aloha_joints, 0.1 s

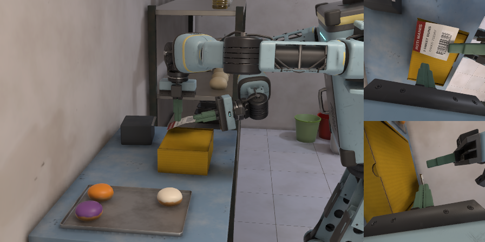R joints 88 10 -115 106 -14 -82 23, 500 55 128, 94 29 -18, 18 1 98, 0. L joints 105 20 -99 73 95 -83 -34, 553 117 150, 1 0 -100, -100 -6 -1, 0. Torso joints 500. Base. Camera 276 1469 589, 18 -93 -31, -98 -19 0
[1.828, 0.357, -1.734, 1.281, 1.654, -1.442, -0.597, 0.00, 1.533, 0.183, -2.009, 1.844, -0.250, -1.434, 0.407, 0.00, 0.500, 0.000, 0.000, 0.000]

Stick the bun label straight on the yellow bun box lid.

[1.827, 0.357, -1.734, 1.281, 1.654, -1.441, -0.597, 0.00, 1.496, 0.071, -1.987, 1.806, -0.224, -1.523, 0.378, 0.00, 0.500, 0.000, 0.000, 0.000]
